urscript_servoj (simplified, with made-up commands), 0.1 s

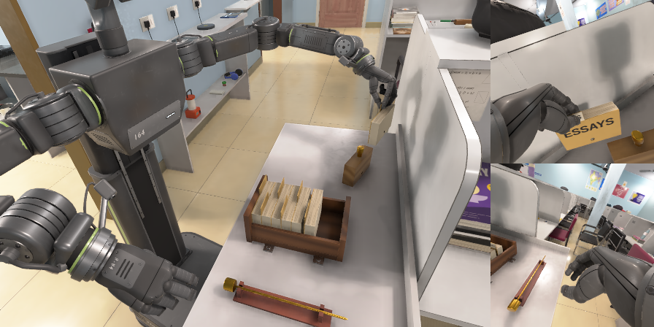R joints 104 87 -99 114 91 -45 34, 501 -327 211, 10 41 -91, 99 0 11, 16, tips 13 25 104, 20 54 105, 5 54 105, -8 34 56, -18 33 50. L joints 98 69 -103 80 109 -32 8, 632 390 192, 23 -37 -90, -97 -3 -23, 0, tips 12 -35 103, 20 -42 105, 5 -44 104, -8 -34 49, -18 -34 44. Torso joints 709. Base. Camera 736 -470 598, -46 66 -59, 85 52 -8
right: servoj([1.8136, 1.5238, -1.7308, 1.9910, 1.5918, -0.7905, 0.5981])
right: rq_move(204)
right: set_thumb([0.013, 0.025, 0.104])
right: set_index([0.020, 0.054, 0.105])
right: set_middle([0.005, 0.054, 0.105])
right: set_ring([-0.008, 0.034, 0.056])
right: set_little([-0.018, 0.033, 0.050])
left: servoj([1.7190, 1.2076, -1.7919, 1.3946, 1.9009, -0.5638, 0.1467])
left: rq_move(255)
left: set_thumb([0.012, -0.035, 0.103])
left: set_index([0.020, -0.042, 0.105])
left: set_middle([0.005, -0.044, 0.104])
left: set_ring([-0.008, -0.034, 0.049])
left: set_little([-0.018, -0.034, 0.044])
set_torso([0.709])
set_base([0.000, 0.000, 0.0000])

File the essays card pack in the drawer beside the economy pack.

right: servoj([1.8173, 1.5237, -1.7276, 1.9903, 1.5948, -0.7965, 0.5978])
right: set_middle([0.005, 0.053, 0.105])
right: set_little([-0.017, 0.033, 0.050])
left: servoj([1.8522, 1.1762, -1.9430, 1.6193, 1.5273, -0.4847, 0.6807])
left: rq_move(254)
left: set_thumb([0.019, -0.070, 0.080])
left: set_index([0.013, -0.022, 0.093])
left: set_middle([0.003, -0.026, 0.092])
set_torso([0.707])
set_base([0.000, 0.000, -0.0002])
